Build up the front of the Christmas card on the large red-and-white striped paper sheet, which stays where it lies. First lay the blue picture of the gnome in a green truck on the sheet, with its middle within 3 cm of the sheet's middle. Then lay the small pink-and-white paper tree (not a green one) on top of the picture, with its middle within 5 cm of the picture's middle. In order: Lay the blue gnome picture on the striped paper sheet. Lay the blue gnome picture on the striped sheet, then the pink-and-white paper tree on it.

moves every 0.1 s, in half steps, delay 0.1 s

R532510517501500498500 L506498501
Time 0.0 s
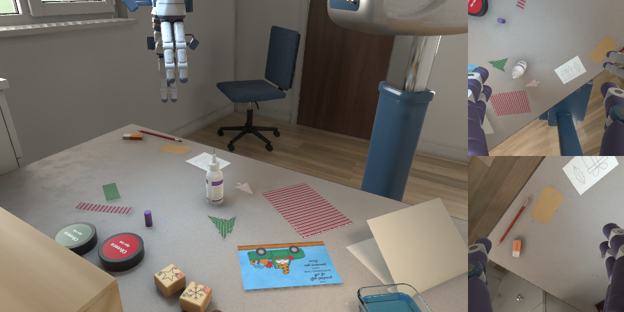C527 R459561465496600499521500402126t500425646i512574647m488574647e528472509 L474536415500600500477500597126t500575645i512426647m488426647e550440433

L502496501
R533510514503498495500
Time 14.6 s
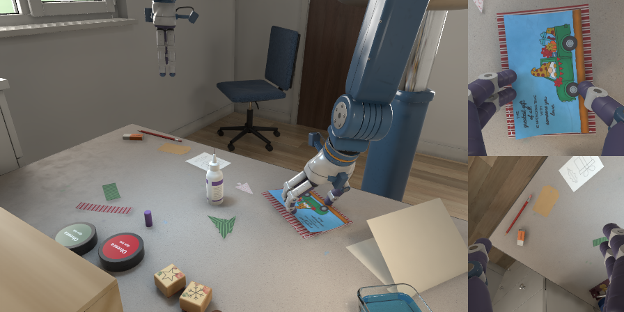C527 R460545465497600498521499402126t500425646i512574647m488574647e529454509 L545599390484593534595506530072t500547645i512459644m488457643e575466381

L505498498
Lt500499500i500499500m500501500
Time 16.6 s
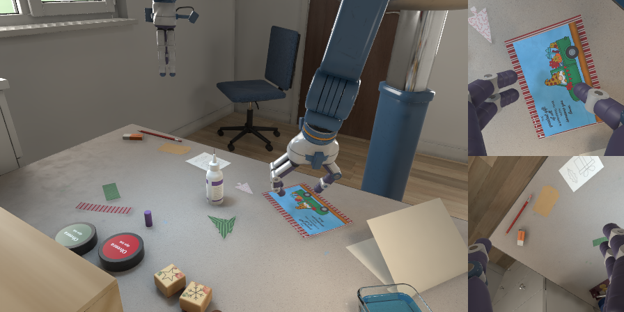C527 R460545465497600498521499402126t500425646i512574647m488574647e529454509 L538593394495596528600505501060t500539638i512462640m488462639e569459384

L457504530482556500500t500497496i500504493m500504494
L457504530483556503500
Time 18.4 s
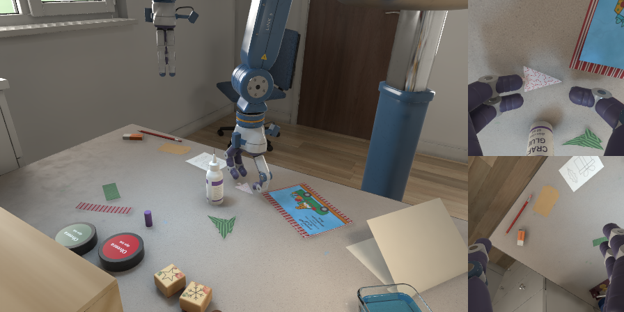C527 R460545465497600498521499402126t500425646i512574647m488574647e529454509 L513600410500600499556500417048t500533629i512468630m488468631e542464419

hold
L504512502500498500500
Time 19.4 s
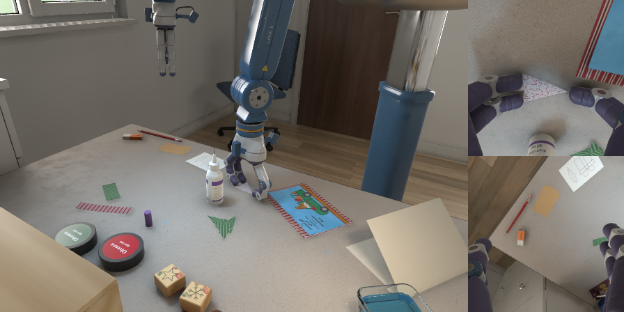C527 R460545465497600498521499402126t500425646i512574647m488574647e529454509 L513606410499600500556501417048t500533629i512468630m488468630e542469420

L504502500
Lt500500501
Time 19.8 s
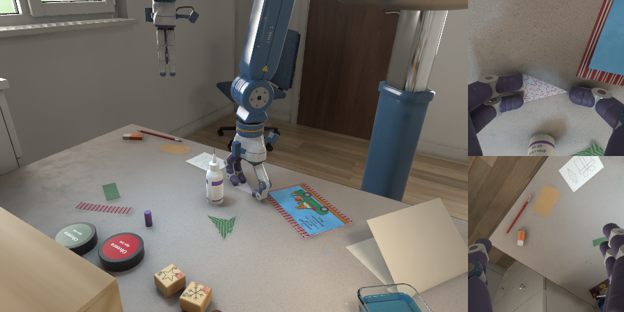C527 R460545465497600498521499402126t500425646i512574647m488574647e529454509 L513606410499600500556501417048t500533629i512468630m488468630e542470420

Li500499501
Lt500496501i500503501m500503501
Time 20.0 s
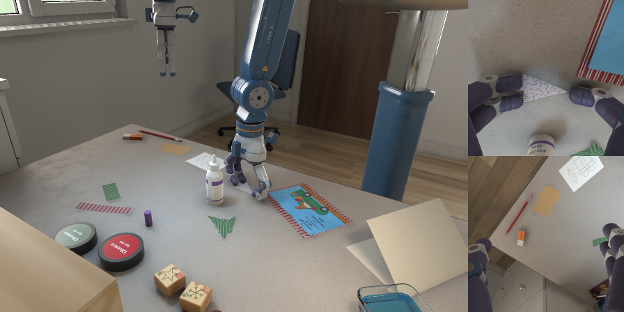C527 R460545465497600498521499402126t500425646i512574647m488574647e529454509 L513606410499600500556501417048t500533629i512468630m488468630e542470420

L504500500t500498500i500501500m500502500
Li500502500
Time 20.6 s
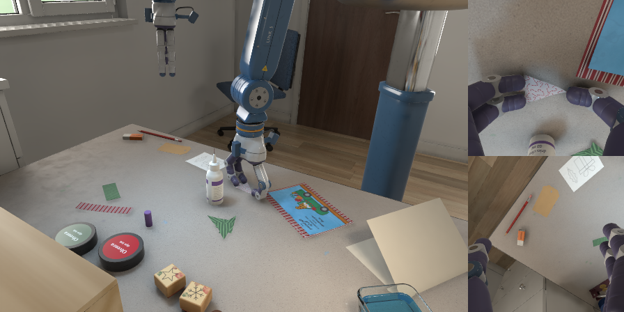C527 R460545465497600498521499402126t500425646i512574647m488574647e529454509 L513606410499600500556501417042t500530629i512471630m488471630e542469420

hold
L503496499i500502500
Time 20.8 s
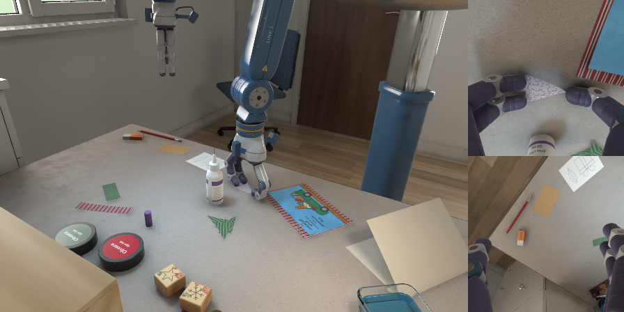C527 R460545465497600498521499402126t500425646i512574647m488574647e529454509 L513606410499600500556501417040t500529629i512472630m488472630e542469420

Li500501500
hold
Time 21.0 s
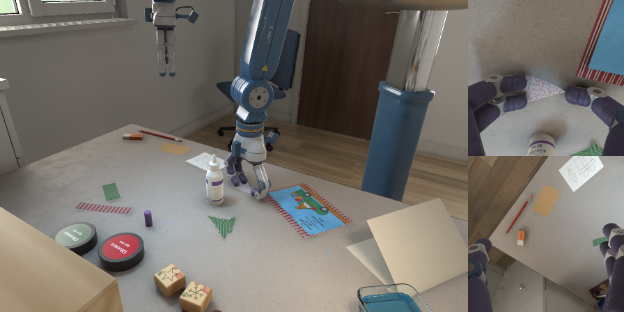C527 R460545465497600498521499402126t500425646i512574647m488574647e529454509 L513606410499600500556501417039t500529629i512473630m488473630e542469420

L504494500
L504492500
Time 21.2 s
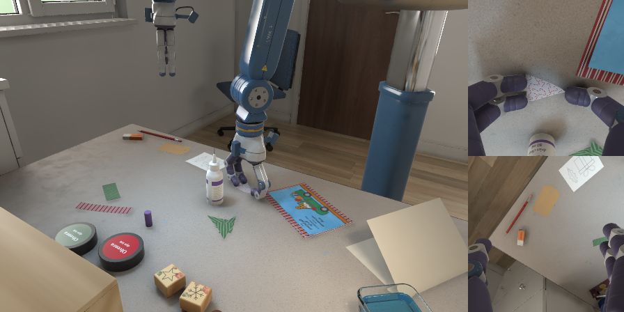C527 R460545465497600498521499402126t500425646i512574647m488574647e529454509 L513606410499600500556501417039t500529629i512473630m488473630e542469420

L504486500
L504480500
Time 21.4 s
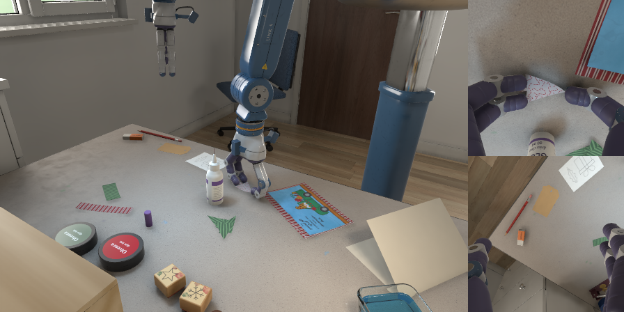C527 R460545465497600498521499402126t500425646i512574647m488574647e529454509 L513605410499600500556501417039t500529629i512473630m488473630e542469420

L504472500
L504468500
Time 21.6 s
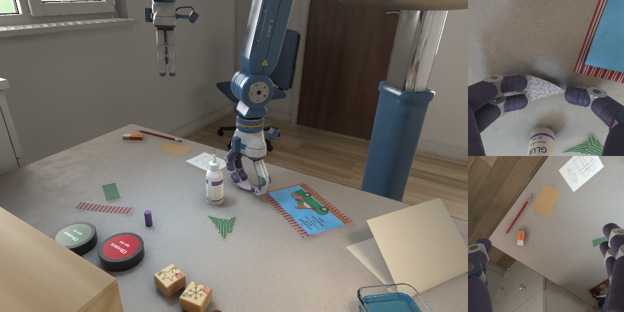C527 R460545465497600498521499402126t500425646i512574647m488574647e529454509 L513602410499600500556501417039t500529629i512473630m488473630e542467420

L504478500
hold
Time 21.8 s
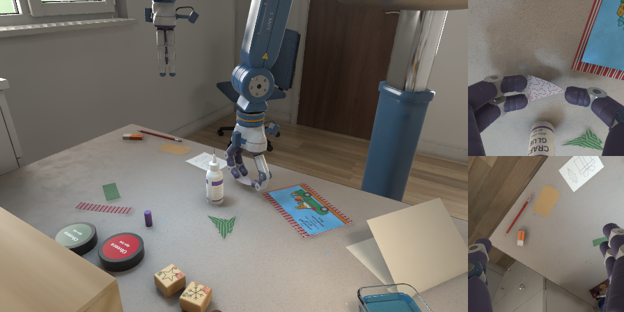C527 R460545465497600498521499402126t500425646i512574647m488574647e529454509 L513599410499600500556501417039t500529629i512473630m488473630e542464419

hold
hold
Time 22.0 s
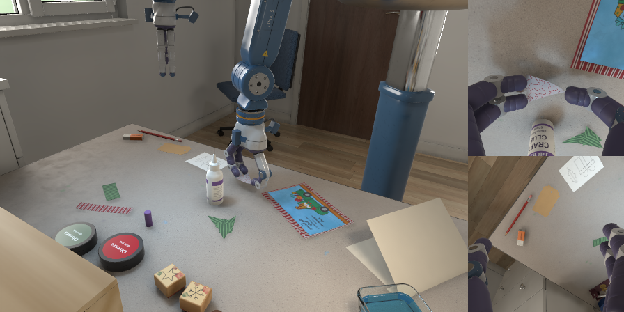C527 R460545465497600498521499402126t500425646i512574647m488574647e529454509 L513599410499600500556501417039t500529629i512473630m488473630e542463419

hold
hold
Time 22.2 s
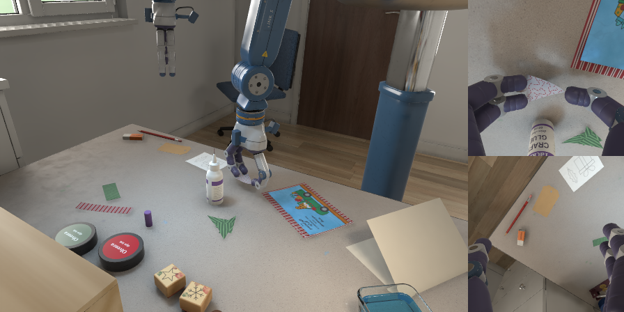C527 R460545465497600498521499402126t500425646i512574647m488574647e529454509 L513599410499600500556501417039t500529629i512473630m488473630e542463419

L504498502
hold
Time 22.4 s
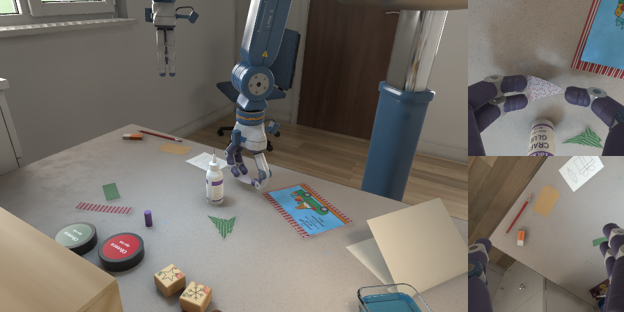C527 R460545465497600498521499402126t500425646i512574647m488574647e529454509 L513599410499600500556501417039t500529629i512473630m488473630e542463419

hold
hold
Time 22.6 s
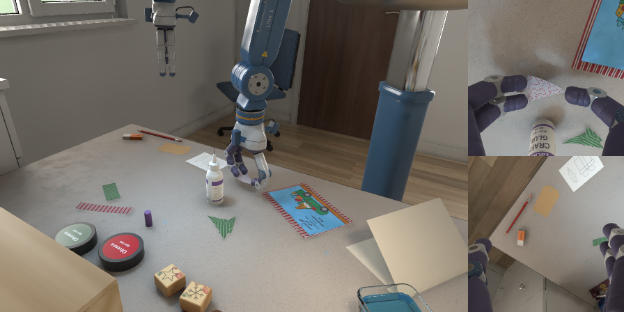C527 R460545465497600498521499402126t500425646i512574647m488574647e529454509 L513599411499600500556501417039t500529629i512473630m488473630e542463419

L522490486
L543482474
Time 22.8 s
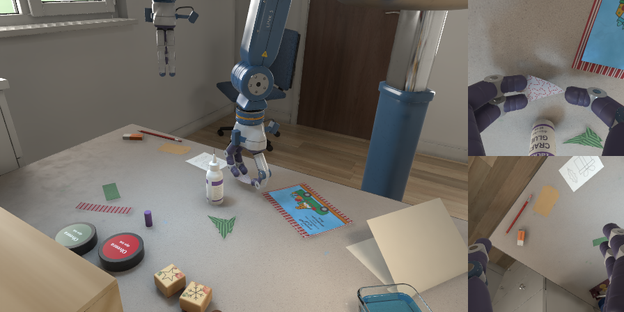C527 R460545465497600498521499402126t500425646i512574647m488574647e529454509 L513599410499600500556501417039t500529629i512473630m488473630e542463419

L562480463
L572484457501500498500
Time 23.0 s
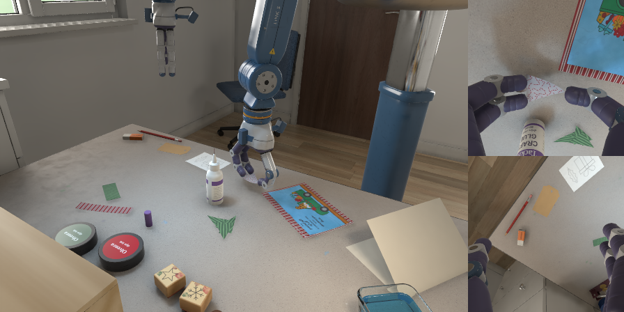C527 R460545465497600498521499402126t500425646i512574647m488574647e529454509 L518597407499600501556501417039t500529629i512473630m488473630e544460416

L577490455
L581494457
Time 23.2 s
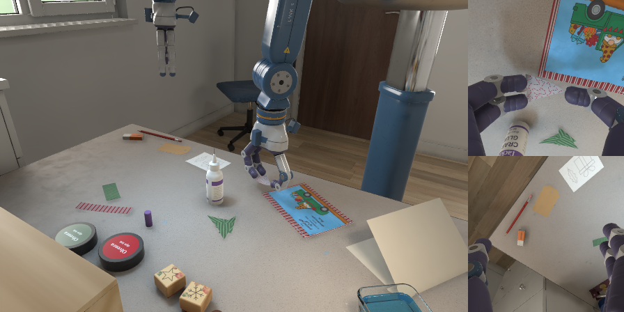C527 R460545465497600498521499402126t500425646i512574647m488574647e529454509 L525596403499600502556502417039t500529629i512473630m488473630e547458410

L584496459499500497500
L584498463
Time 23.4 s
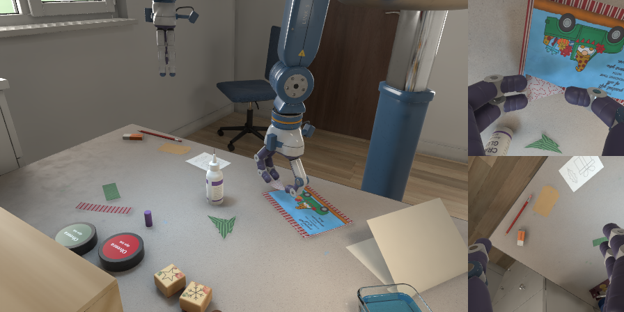C527 R460545465497600498521499402126t500425646i512574647m488574647e529454509 L532597399499600503557503418039t500529629i512473630m488473630e551458403

L576508472
L559518484
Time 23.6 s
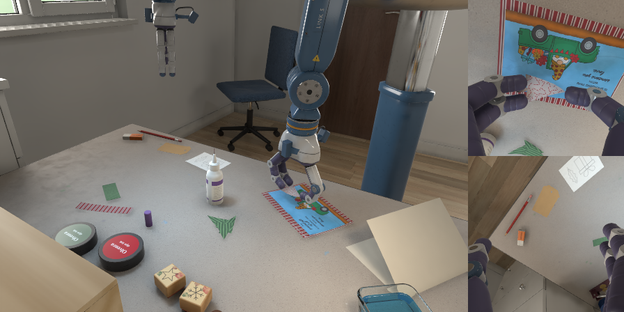C527 R460545465497600498521499402126t500425646i512574647m488574647e529454509 L538598394500600503557503418039t500529629i512473630m488473630e556458397

L541520498
L524512505
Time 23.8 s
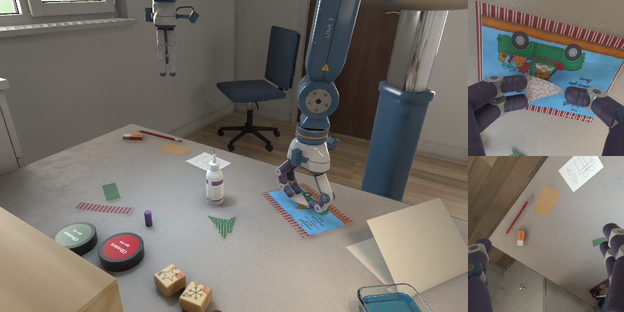C527 R460545465497600498521499402126t500425646i512574647m488574647e529454509 L542601392501600503557502418039t500529629i512473630m488473630e559461394

L519500511
hold
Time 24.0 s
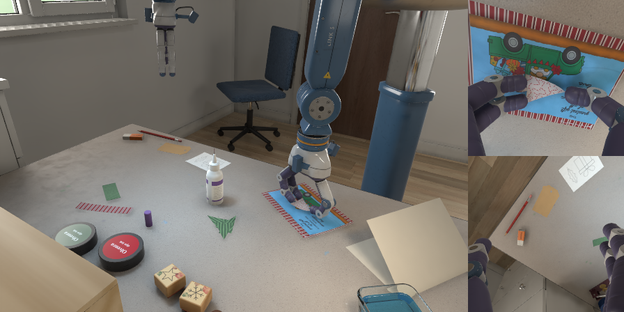C527 R460545465497600498521499402126t500425646i512574647m488574647e529454509 L542604391501600503557502418039t500529629i512473630m488473630e558464394

hold
hold
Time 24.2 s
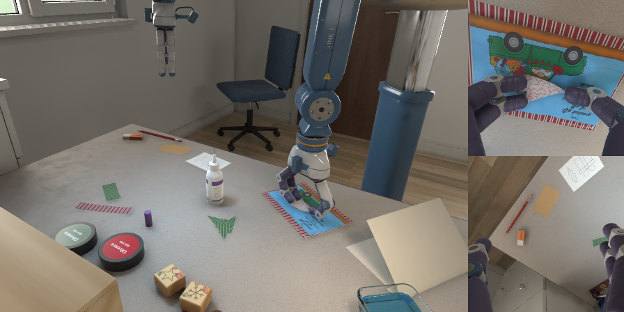C527 R460545465497600498521499402126t500425646i512574647m488574647e529454509 L542604392501600503557502418039t500529629i512473630m488473630e558465395

hold
hold
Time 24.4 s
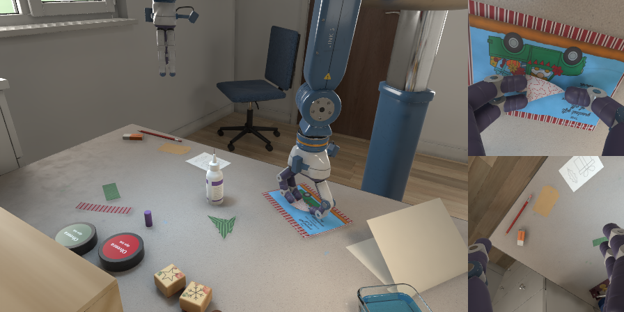C527 R460545465497600498521499402126t500425646i512574647m488574647e529454509 L542604392501600503557502418039t500529629i512473630m488473630e558465395

hold
hold
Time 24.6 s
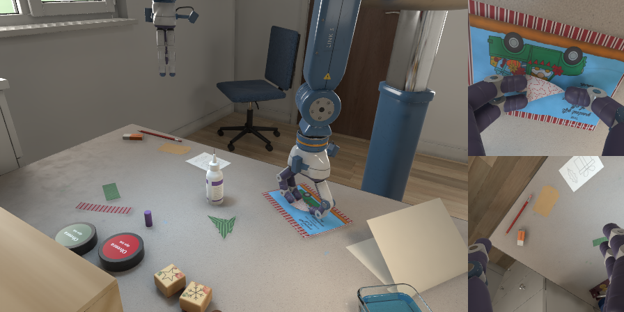C527 R460545465497600498521499402126t500425646i512574647m488574647e529454509 L542604392501600503557502418039t500529629i512473630m488473630e558465395

hold
Lt500501500i500499500m500499500
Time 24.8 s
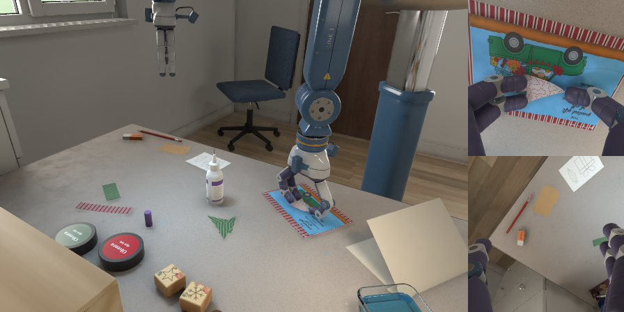C527 R460545465497600498521499402126t500425646i512574647m488574647e529454509 L542604392501600503557502418039t500529629i512473630m488473630e558465395

Lt500503500i500497500m500497500
Lt500504500i500495500m500495500
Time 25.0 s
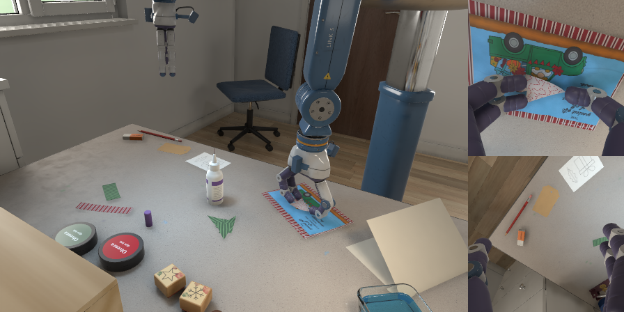C527 R460545465497600498521499402126t500425646i512574647m488574647e529454509 L542604392501600503557502418040t500529629i512473630m488473630e558465395

Lt500504500
hold
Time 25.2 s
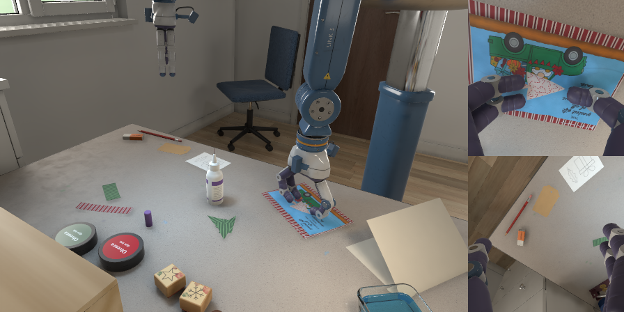C527 R460545465497600498521499402126t500425646i512574647m488574647e529454509 L542604392501600503557502418046t500532629i512469630m488469630e558465395

hold
hold
hold
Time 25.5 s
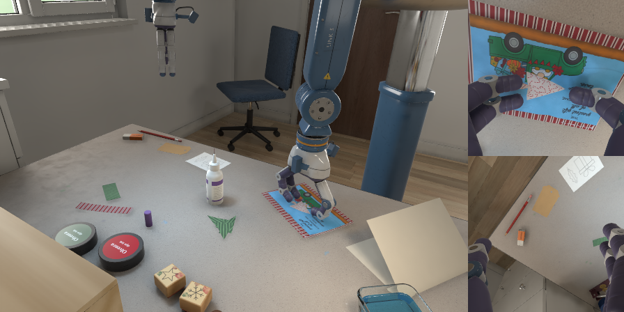C527 R460545465497600498521499402126t500425646i512574647m488574647e529454509 L542604392501600503557502418048t500533629i512468630m488468630e558465395

hold
L520484510
L522478510
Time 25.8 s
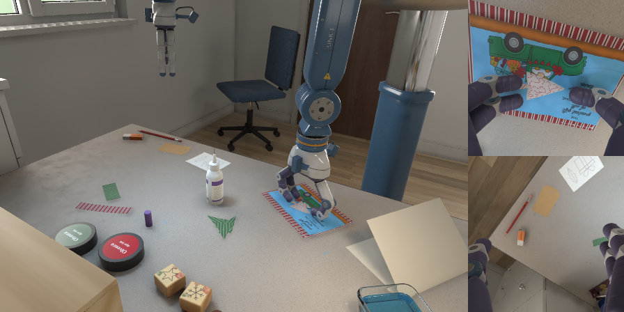C527 R460545465497600498521499402126t500425646i512574647m488574647e529454509 L542604392501600503557502418048t500533629i512468630m488468630e558465395

L522470510
L522462510
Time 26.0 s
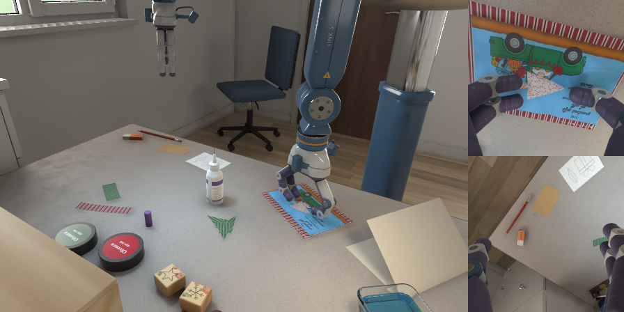C527 R460545465497600498521499402126t500425646i512574647m488574647e529454509 L542603392501600503556502417048t500533629i512468630m488468630e558464394

L523460513
L524468514
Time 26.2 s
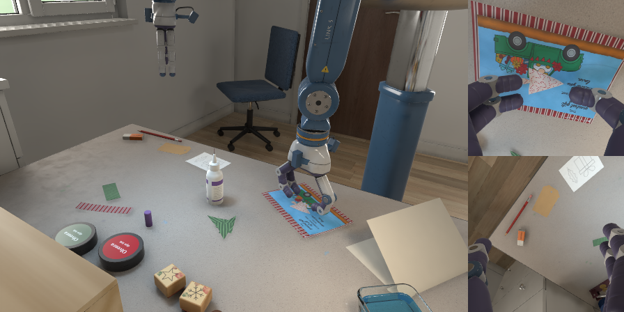C527 R460545465497600498521499402126t500425646i512574647m488574647e529454509 L542600392501600503557502418048t500533629i512468630m488468630e559462394

hold
hold
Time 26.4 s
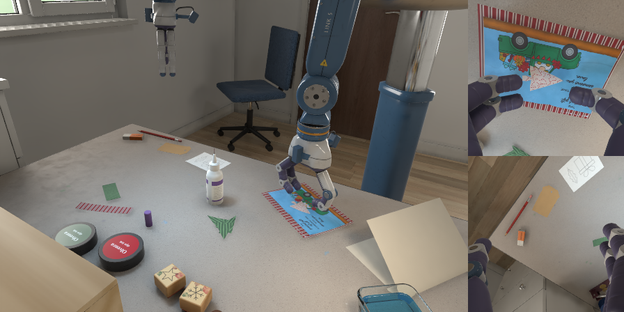C527 R460545465497600498521499402126t500425646i512574647m488574647e529454509 L542598392501600503557502418048t500533629i512468630m488468630e560460393

L523490511
hold
hold
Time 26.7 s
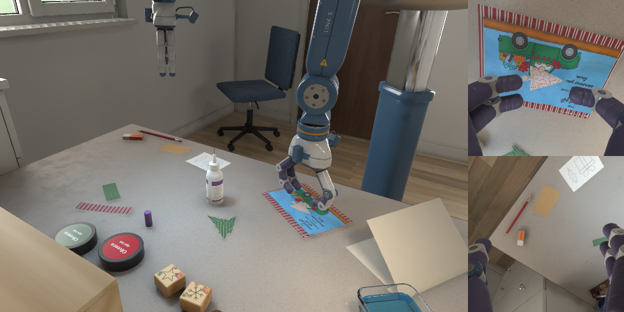C527 R460545465497600498521499402126t500425646i512574647m488574647e529454509 L542599392501600503557502418048t500533629i512468630m488468630e560460393

L523462516t500503507i500488516m500488516
L523434522497502501500t500520516i500478516m500478516
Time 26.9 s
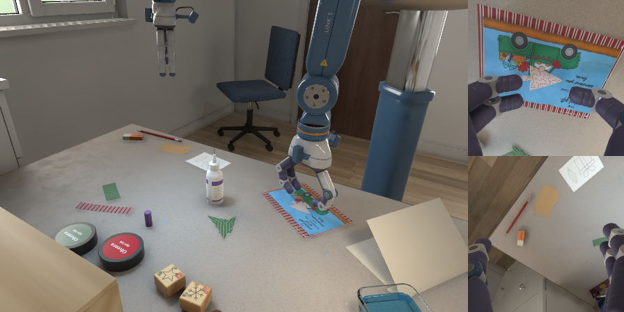C527 R460545465497600498521499402126t500425646i512574647m488574647e529454509 L542598392501600503557502418049t500533629i512467631m488467631e560460393

L520412536496504500500t500523514
L519410549i500487503m500487503
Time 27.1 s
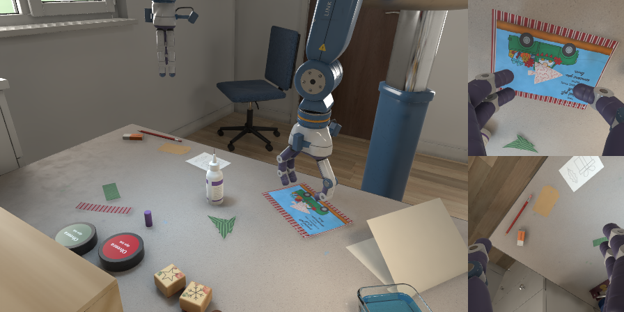C527 R460545465497600499521499402126t500425646i512574647m488574647e529454509 L542591393501600502557501418076t500545641i512452645m488452645e562454391

L516424550t500508502m500494501
L516446541497508501500
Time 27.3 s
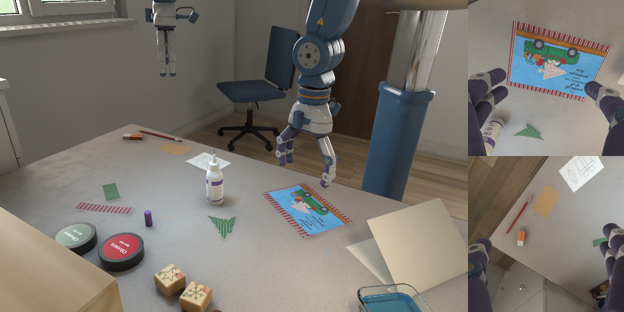C527 R461545465497600499521499402126t500425646i512574647m488574647e529454509 L541580400501600501558501418096t500557646i512444646m488444646e566442392

L517474524t500502499
Lt500501500
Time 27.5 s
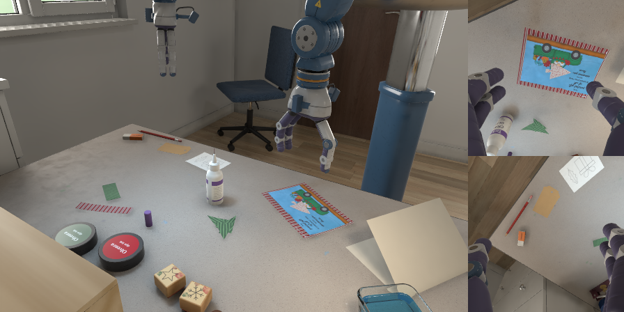C527 R460545465497600498521499402126t500425646i512574647m488574647e529454509 L541576402501600501558500418097t500557645i512443646m488443646e566440392

hold
hold
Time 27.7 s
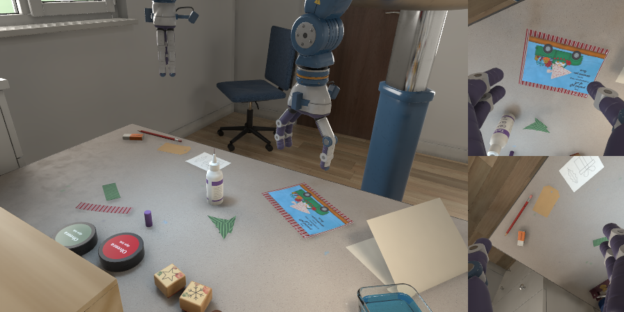C527 R460545465497600498521499402126t500425646i512574647m488574647e529454509 L541576402501600501557500418099t500558645i512443646m488443646e566439393

hold
hold
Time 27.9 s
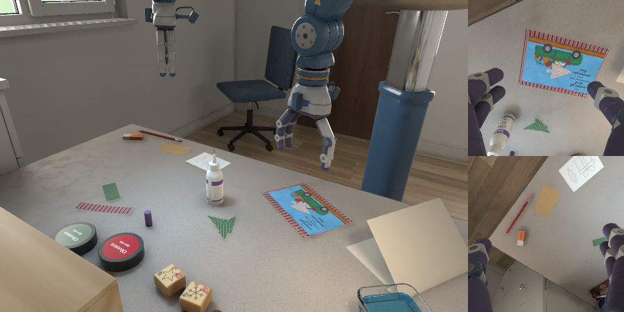C527 R460545465497600498521499402126t500425646i512574647m488574647e529454509 L541576402501600501557500418099t500558645i512443646m488443646e566439393

hold
hold
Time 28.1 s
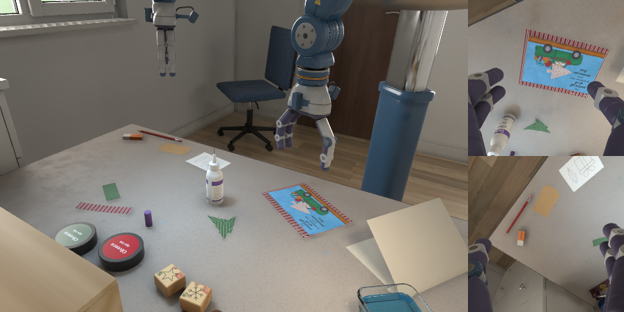C527 R460545465497600498521499402126t500425646i512574647m488574647e529454509 L541576402501600501557500418099t500558645i512443646m488443646e566439393

hold
hold
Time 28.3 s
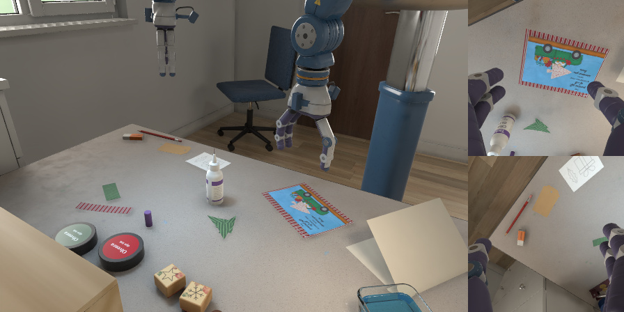C527 R460545465497600498521499402126t500425646i512574647m488574647e529454509 L541576402501600501557500418099t500558645i512443646m488443646e566439393

L518500504
hold
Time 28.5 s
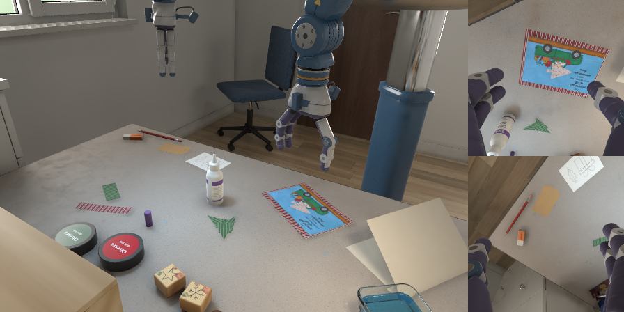C527 R460545465497600498521499402126t500425646i512574647m488574647e529454509 L541576402501600501557500418099t500558645i512443646m488443646e566439393

hold
hold
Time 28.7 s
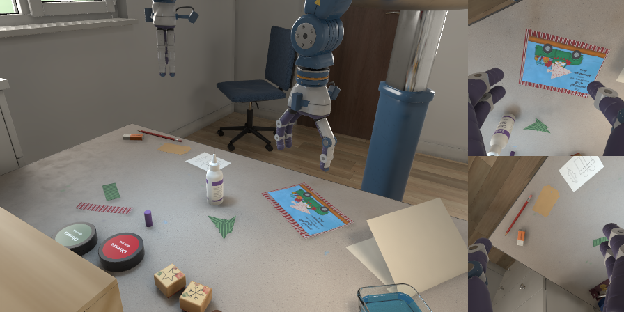C527 R460545465497600498521499402126t500425646i512574647m488574647e529454509 L541576402501600501557500418099t500558645i512443646m488443646e566439393

L518500504
done
